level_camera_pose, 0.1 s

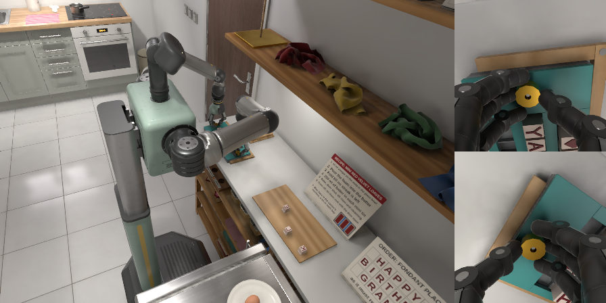R 127 1032 1187, -1 100 1, -89 -2 46, 20, tips 0 -17 145, 23 10 145, 0 21 148, -23 10 145. L 1 1032 1438, -1 100 0, 97 1 26, 20, tips 0 17 145, 23 -10 144, 0 -20 147, -23 -10 145. Base. Camera 1104, 4 66 75, 100 -6 0
R532758547499600501411498546020t500500500i500500500m500500500r500500500 L500758610499600500597501526020t500500500i500500500m500500500r500500500 B500500500

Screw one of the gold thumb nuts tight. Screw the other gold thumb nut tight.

R532758546499600501443499582005t500510496i500499499m500486496r500499499 L500758609499600500597501476005t500491497i500499501m500511497
